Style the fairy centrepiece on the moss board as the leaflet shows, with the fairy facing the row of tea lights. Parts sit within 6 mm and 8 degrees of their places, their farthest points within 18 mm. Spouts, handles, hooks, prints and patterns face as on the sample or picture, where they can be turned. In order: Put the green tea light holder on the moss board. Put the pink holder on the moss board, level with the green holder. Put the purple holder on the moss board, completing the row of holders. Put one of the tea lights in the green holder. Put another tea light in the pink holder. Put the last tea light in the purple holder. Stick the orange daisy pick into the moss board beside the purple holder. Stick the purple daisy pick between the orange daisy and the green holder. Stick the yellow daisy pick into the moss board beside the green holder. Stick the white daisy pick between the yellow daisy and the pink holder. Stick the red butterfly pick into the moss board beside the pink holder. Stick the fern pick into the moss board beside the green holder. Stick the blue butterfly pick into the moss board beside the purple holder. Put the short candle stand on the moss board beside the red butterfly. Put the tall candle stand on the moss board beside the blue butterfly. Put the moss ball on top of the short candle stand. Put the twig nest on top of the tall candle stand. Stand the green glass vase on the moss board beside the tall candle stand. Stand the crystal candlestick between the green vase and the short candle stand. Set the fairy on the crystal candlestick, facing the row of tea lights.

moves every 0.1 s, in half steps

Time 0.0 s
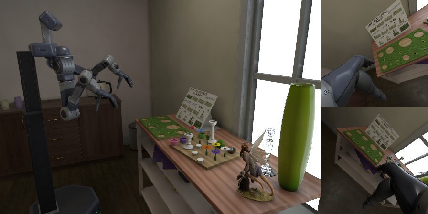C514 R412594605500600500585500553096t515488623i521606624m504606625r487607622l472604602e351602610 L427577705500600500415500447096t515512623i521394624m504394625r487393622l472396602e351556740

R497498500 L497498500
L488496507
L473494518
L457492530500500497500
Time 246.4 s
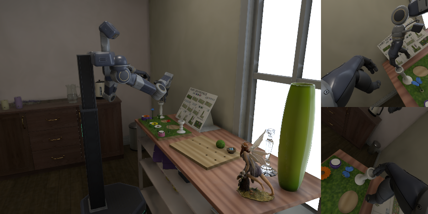C514 R505613737504600496469505595068t515505624i524588625m507588625r490540566l478539559e495578642 L465577758533594508409534476028t515474624i523432625m506431625r490459566l479461559e384603749

R552510406500526500500e516534415
R549512408501532502500e505538416
R549512408500534500500
R550512407500536500500
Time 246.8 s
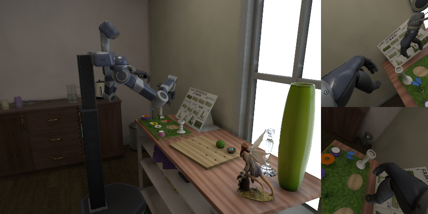C514 R517616716503600496491504600068t515505624i524588625m507588625r490540566l478539560e497586623 L465577758533594508409534476028t515474624i523432625m506431625r490459566l479461559e384603749

R552512409500536500500
R552512409500536500500
R552512409500534500500
R550512407500534500500e477522442
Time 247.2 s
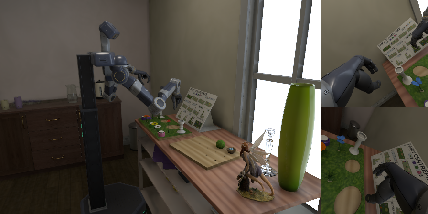C514 R529619696501600496519503598068t515505624i524588625m507588625r490540566l478539560e492594608 L465577758533594509409534476028t515474624i523432625m506431625r490459566l479461559e384603749

R550512407502536499500e476518445
R552512409502536499500
R552512409500534500500
R552510409500534500500
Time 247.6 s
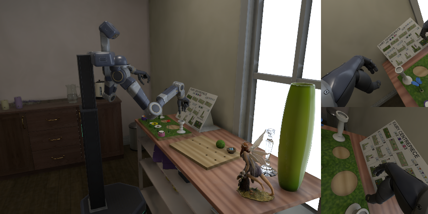C514 R540622676501600497545502589068t515505624i524588625m507588625r490540566l478539560e486598597 L465577758533594509409534476028t515474624i523432625m506431625r490459566l479461559e384603749

R550512410500536500500
R549512408500536500500
R550512407499534498500
R552512409499534498500e486502475
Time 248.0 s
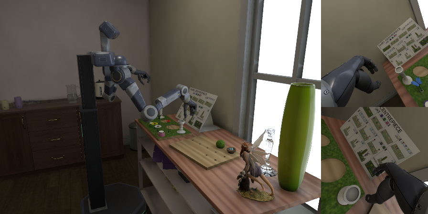C514 R552625656500600497567502574068t515505624i524588625m507588625r490540566l478539560e480601592 L465577758533594509409534476028t515474624i523432625m506431625r490459566l479461559e384603749

R552512409502536499500e490500477
R552510409502536499500e491500482
R550512410500536500500e496498485
R550510410500536500500e500494487
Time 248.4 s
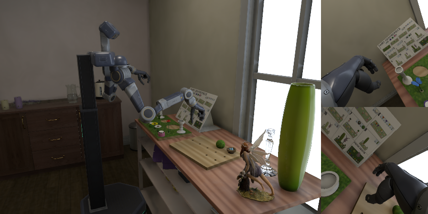C514 R564628636499600498585501553068t515505624i524588625m507588625r490540566l478539560e478601587 L465577758533594509409534476028t515474624i523432625m506431625r490459566l479461559e384603749

R550510410500536497500e503492488
R552510409500534497500
R552512409502534499500
R549512408500536500500
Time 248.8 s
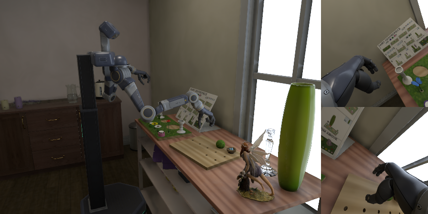C514 R576630616500600500596500528068t515505624i524588625m507588625r490540566l478539560e480599585 L465577758533594509409534476028t515474624i523432625m506431625r490459566l479461559e384603749

R548512411499532498500
R550510410500528497500
R546510415502522499500
R540510427500514500500
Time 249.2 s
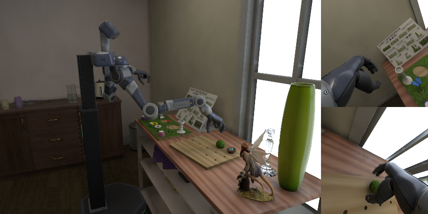C514 R587633596500600501600500507068t515505624i524588625m507588625r490540566l478539560e485594583 L465577758533594509409534476028t515474624i523432625m506431625r490459566l479461559e384603749

R532514443499508498500
R521516462
R510516477499502498500
R503512490
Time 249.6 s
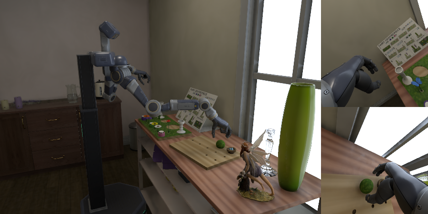C514 R593637587500600500600500503068t515505624i524588625m507588625r490540566l478539560e489590582 L465577758533594509409534476028t515474624i523432625m506431625r490459566l479461559e384603749

R499508498
hold
hold
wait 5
R497498502
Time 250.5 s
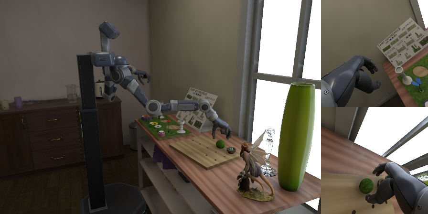C514 R593638587500600500600500503068t515505624i524588625m507588625r490540566l478539560e489590583 L465577758533594509409534476028t515474624i523432625m506431625r490459566l479461559e384603749

hold
hold
hold
R497510500
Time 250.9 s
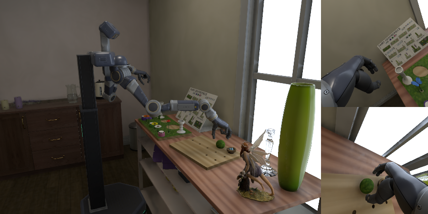C514 R593638587500600500600500503068t515505624i524588625m507588625r490540566l478539560e489590583 L465577758533594509409534476028t515474624i523432625m506431625r490459566l479461559e384603749

R497522500
R498528501e503498500
R498528501
R499530498
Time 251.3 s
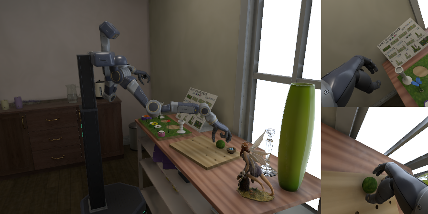C514 R593645587500600500600500503068t515505624i524588625m507588625r490540566l478539560e489590583 L465577758533594509409534476028t515474624i523432625m506431625r490459566l479461559e384603749

R497530500
R497522500
R497514500
R498506501
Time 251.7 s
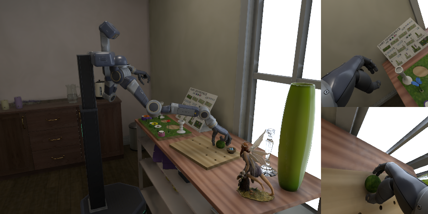C514 R593650587500600500600500503068t515505624i524588625m507588625r490540566l478539560e489591584 L465577758533594509409534476028t515474624i523432625m506431625r490459566l479461559e384603749

hold
R497498500
hold
Rt500505500i500496500m500496500
Rt500513500i500488500m500488500
Ri500488500
